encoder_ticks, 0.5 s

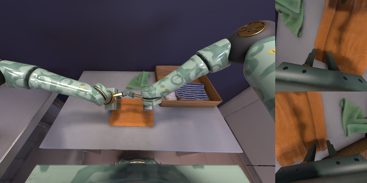R joints 110 9 -132 114 -143 66 11, 448 -48 853, 41 3 -91, 91 0 41, 35. L joints 101 36 -125 122 59 -61 30, 453 115 853, 40 -20 -89, -91 0 -41, 35. Torso joints 310. Base. Head 0 52. Camera 152 0 1339, 62 0 -79, 0 -100 0
3299,2156,550,3345,426,2804,2178,35,3197,2456,630,3433,2721,1353,2394,35,310,0,0,2048,2048,2640

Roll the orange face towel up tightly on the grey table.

3298,2189,621,3165,872,2772,1767,45,3281,2400,625,3250,3243,1421,2008,45,310,0,0,2048,2049,2639
